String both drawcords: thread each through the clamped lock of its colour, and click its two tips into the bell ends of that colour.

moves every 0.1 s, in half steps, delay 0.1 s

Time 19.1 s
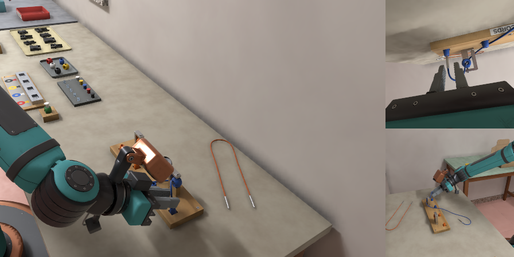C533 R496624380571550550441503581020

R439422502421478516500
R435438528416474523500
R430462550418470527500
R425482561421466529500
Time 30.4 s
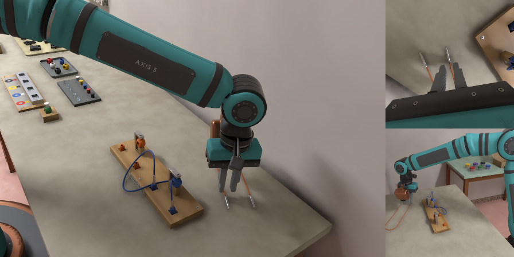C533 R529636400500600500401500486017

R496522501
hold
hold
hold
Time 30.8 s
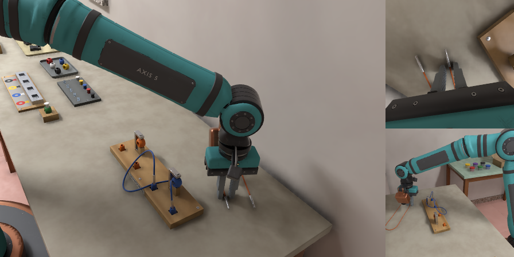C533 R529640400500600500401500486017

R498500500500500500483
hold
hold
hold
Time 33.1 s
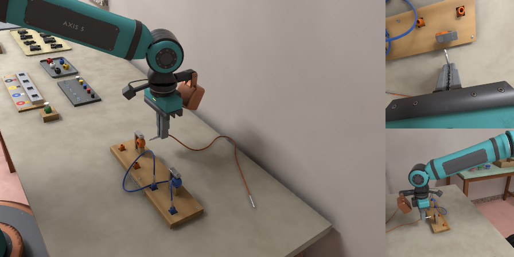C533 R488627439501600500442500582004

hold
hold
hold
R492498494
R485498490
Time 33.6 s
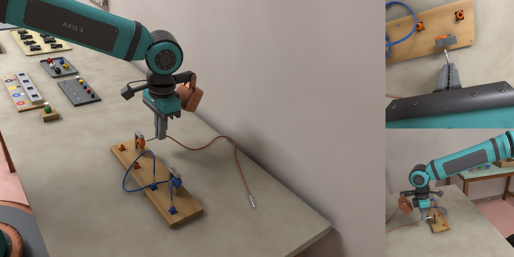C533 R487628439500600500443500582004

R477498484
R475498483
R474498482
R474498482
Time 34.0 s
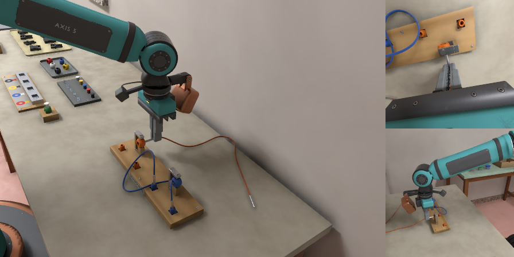C533 R483628436501600500443500582004

R474498482
R475498483
R482498487
hold
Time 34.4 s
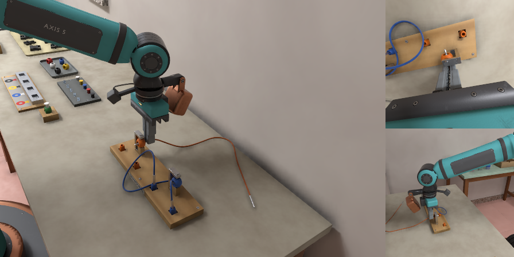C533 R480628433501600500442500582004

hold
hold
R497498500500500500514
hold
hold
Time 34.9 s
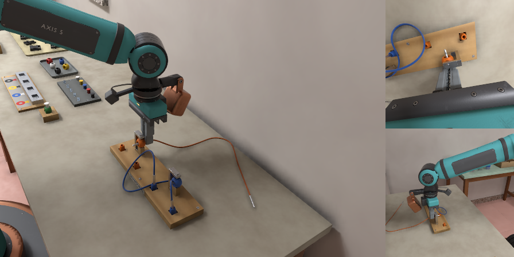C533 R479628433500600500442500582014

hold
R500494500500500500506
R502472501
R502450501
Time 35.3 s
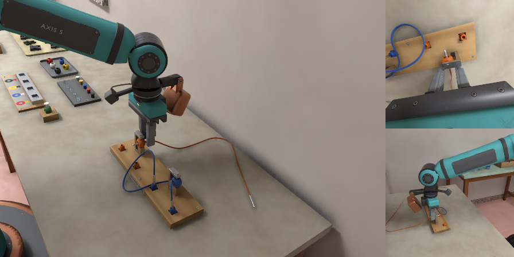C533 R479627433500600500442500582024

R497442498502500497500
R487450491506500492500
R469466478513500482500
R451478468520500472500
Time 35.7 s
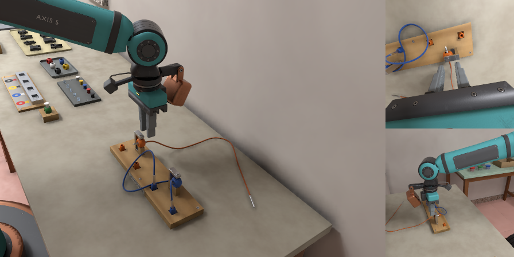C533 R479619432503600502443500582024

R448492466521500471500
R459508471517500475500
R479532485
R493552495505500493500
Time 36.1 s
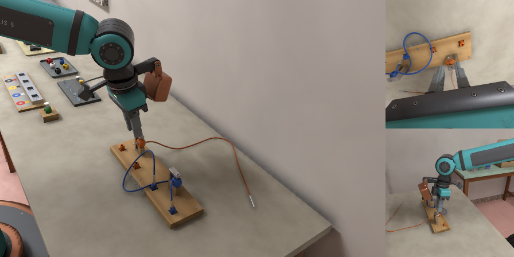C533 R471619427518598513442500582024

R502556501
R503546502
R500528503
hold
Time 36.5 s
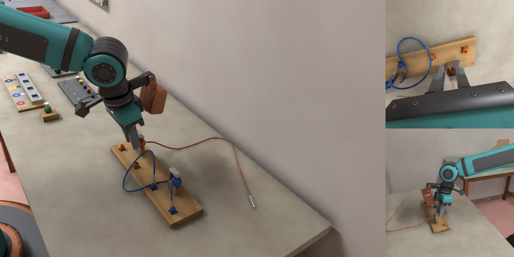C533 R471627427519597514443500582024

hold
hold
hold
R500498500500500500476
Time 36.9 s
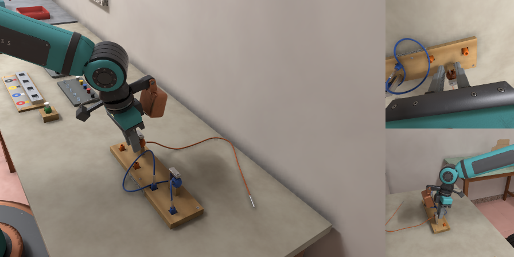C533 R471628428520597514443500582024

hold
hold
R498498499
hold
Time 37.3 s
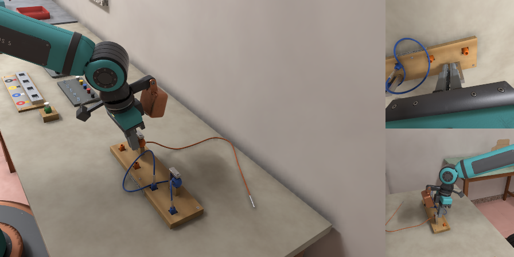C533 R472628428519597514443500582004

hold
R489498492
R471498479
R453506469
R445518464
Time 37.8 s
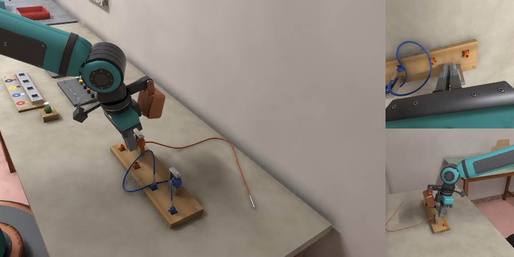C533 R468629425520597514443500582004

R451530466
R457536470
R469532478
R480518486498500499500
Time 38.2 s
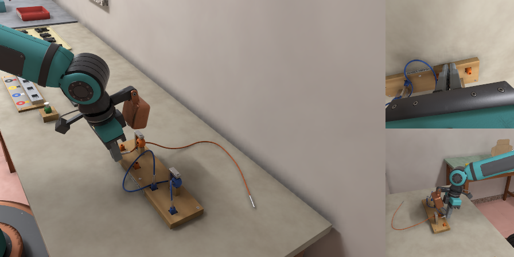C533 R461634420520597514442500582004

R490508493498500499518
hold
R499498502
hold
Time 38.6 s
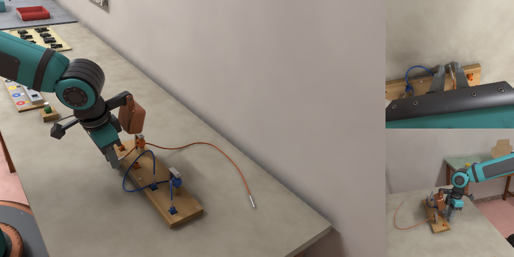C533 R460635419520597514443500582022

hold
R498498499
hold
hold
hold
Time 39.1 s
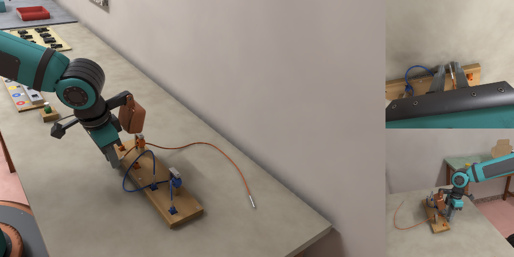C533 R460635419520597514442500582022

R510496507494500508496
R521494515488500516500
R531496522488500516500
R528500522492500511500
R518500515
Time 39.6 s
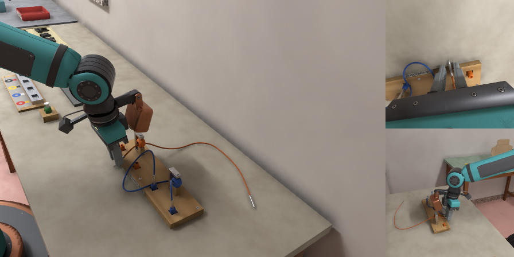C533 R463635422513599508442500582018

hold
R502498501
hold
R498498499500500500482
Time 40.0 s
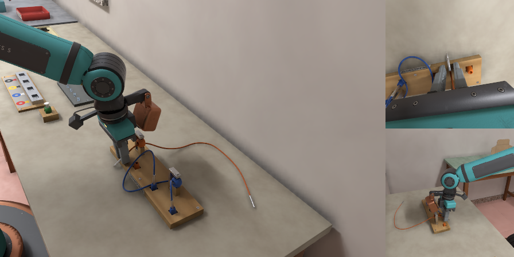C533 R465635423511599507442500582018

hold
hold
hold
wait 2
R475488483
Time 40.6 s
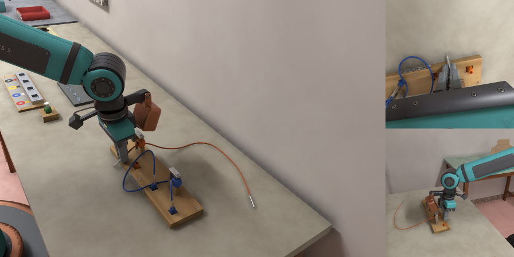C533 R465635423511599507442500582004

R453476467501500498500
R436462455506500492500
R442456457513500482500
R472460473523500467500
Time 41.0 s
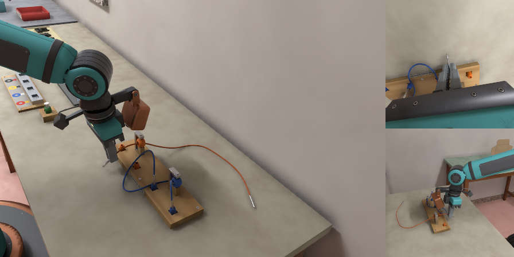C533 R457630417515598511442500582004

R506464492532500454500
R532470510540500443500
R546474518545500436500
R548478519544500435500
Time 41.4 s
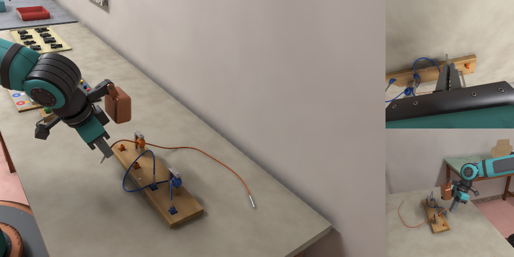C533 R460625417542585531442499581004

R547482517541502439500
R545486513538502444500
R546494511532502452500
R545500505524502463500
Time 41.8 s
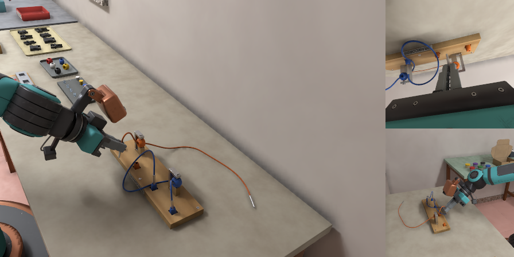C533 R468623420566558547442500581004

R541502497
R534504490
R526502484
R517500483
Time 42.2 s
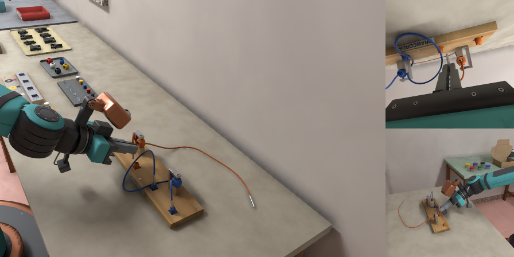C533 R474624419571549550443500582004

R509498487
hold
hold
hold
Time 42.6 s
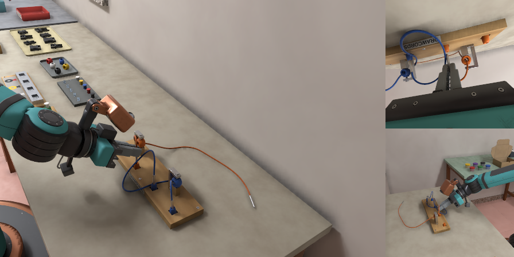C533 R476624418571549550443500582004

R498504499
R498510499503500500500
R498514499
R497516500
R497518500
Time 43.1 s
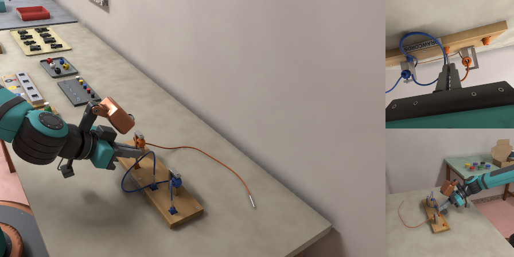C533 R476626417572548550443500582004

R497520500
hold
hold
hold
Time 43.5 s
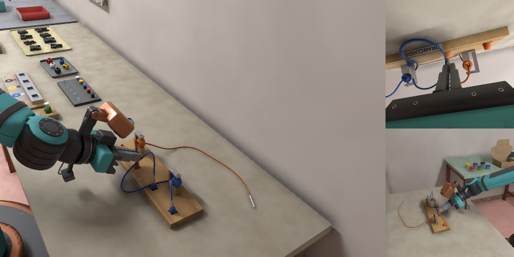C533 R476628417572547551443500582004

R498504499
R498498499498500503516
hold
hold
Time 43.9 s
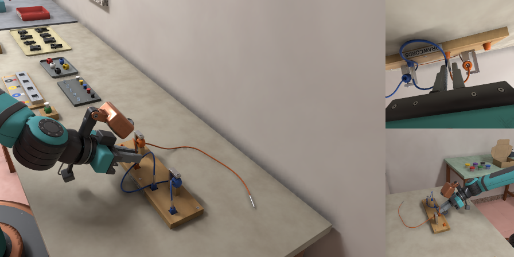C533 R475628417572548550443500582020

hold
R494494498
R479480485
R462462474494498501500
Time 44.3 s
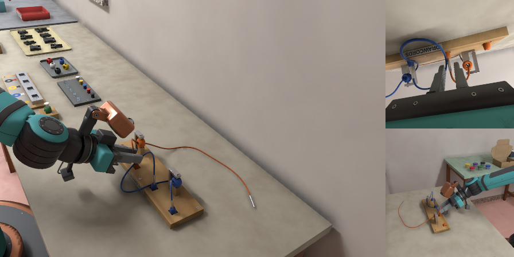C533 R475627417571549550443500582020

R456438465474492502497
R465422463453486504500
R496422468439480510500
R531434473433478515500
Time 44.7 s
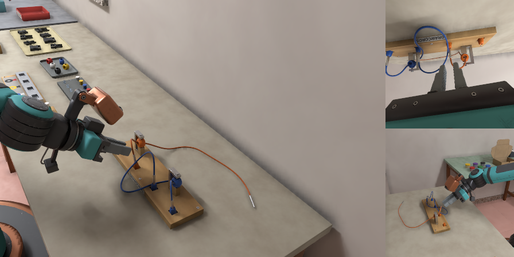C533 R469616411567560544437515576017

R574456476427472523500
R605476477419466526500
R628494477413458531500
R639504475413452532500
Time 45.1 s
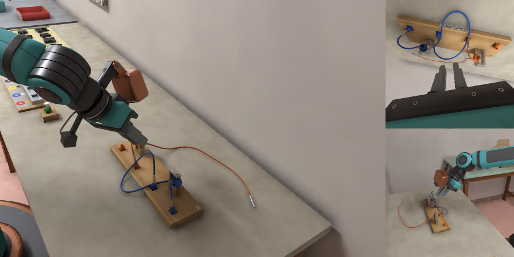C533 R484611408550584522421534551017

R645508478425448524500
R650508479441444515500
R650506483456440507500
R650508486464438502500
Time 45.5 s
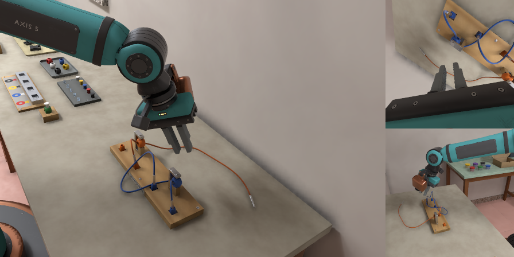C533 R509612404536593501407536509017

R651516485458440504500
R646522482446442511500
R628530478435452520500
R603534476429462528500
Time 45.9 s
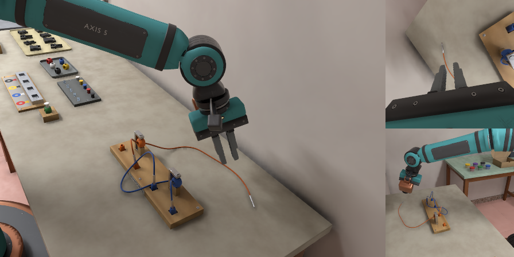C533 R534616401532594486409526468017

R573534479439476527500
R548532484453486523500
R525520490473494514500
R509510496
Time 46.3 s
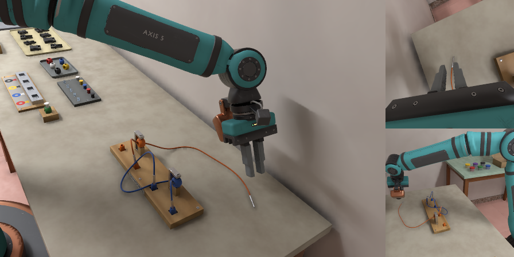C533 R545622398522590462412502453017

hold
hold
hold
R499528502500498500500
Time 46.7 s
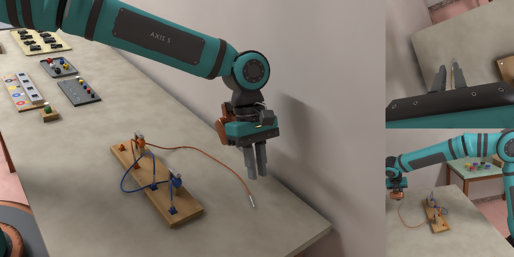C533 R545622398521589460412500453017

R499556502
R499574502500496500500
R500570500
R499556497
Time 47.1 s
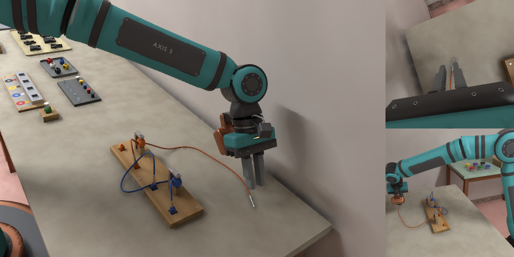C533 R545633398522589461413500452017

R500544496
R499528497
R498514499
hold
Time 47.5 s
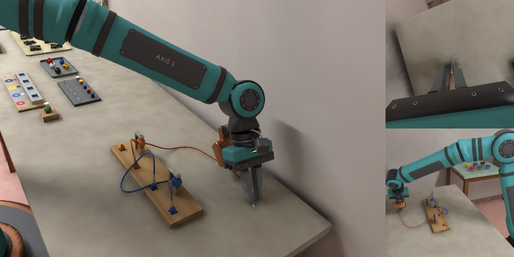C533 R545639398522589461413500451017

hold
R500500500500500500483
hold
hold
hold
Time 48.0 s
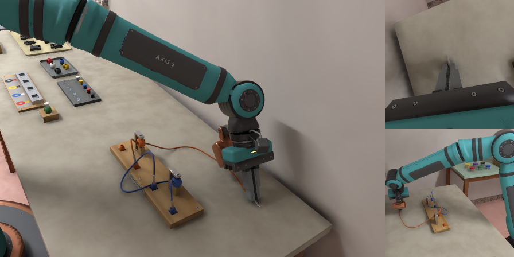C533 R545639398522589461413500451004

hold
hold
R495470504509502496500
R490438510518502492500
R470408529542506482500
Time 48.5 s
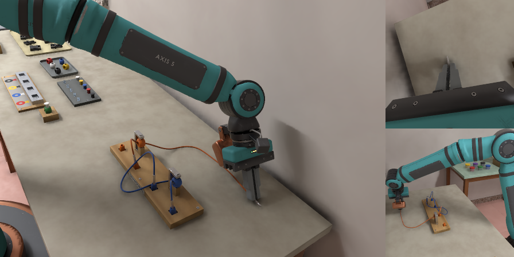C533 R545635398523590464412503452004

R449402552559510475500
R424420582566518474500
R408440608561522477500
R397460625549528485500
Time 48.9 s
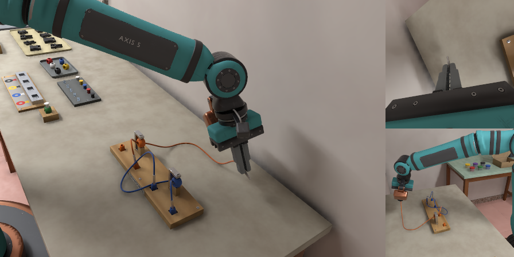C533 R535622410534594493411530465004

R391470631540530492500
R390476633532532500500
R388478633530532503500
R384476631546530506500
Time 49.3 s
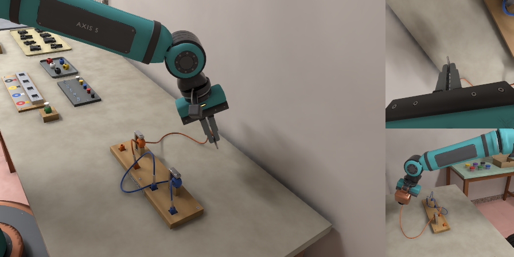C533 R517617431537593505408538489004

R378474626566526506500
R368472605582522506500
R362474576586520508500
R358480523587518509500
